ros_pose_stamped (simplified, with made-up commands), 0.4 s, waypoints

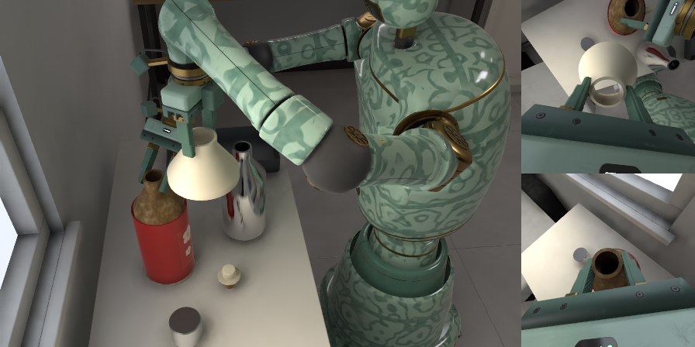R 626 161 990, 38 62 -69, 86 -51 1, 44. L 517 247 1162, -1 1 -100, -48 -88 0, 56. Base. Camera 441 942 1688, -3 -75 -66, -100 4 0
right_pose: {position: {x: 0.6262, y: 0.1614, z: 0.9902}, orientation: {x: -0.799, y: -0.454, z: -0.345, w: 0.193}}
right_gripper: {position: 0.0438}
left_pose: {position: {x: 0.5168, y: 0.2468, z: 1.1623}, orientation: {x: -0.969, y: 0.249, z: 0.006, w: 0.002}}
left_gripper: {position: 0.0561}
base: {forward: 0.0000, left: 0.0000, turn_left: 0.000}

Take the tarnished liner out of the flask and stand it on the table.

right_pose: {position: {x: 0.6274, y: 0.1605, z: 1.1371}, orientation: {x: -0.797, y: -0.454, z: -0.349, w: 0.192}}
right_gripper: {position: 0.0389}
left_pose: {position: {x: 0.5160, y: 0.2466, z: 1.1630}, orientation: {x: -0.969, y: 0.249, z: 0.006, w: 0.002}}
left_gripper: {position: 0.0462}
base: {forward: 0.0000, left: 0.0002, turn_left: 0.000}
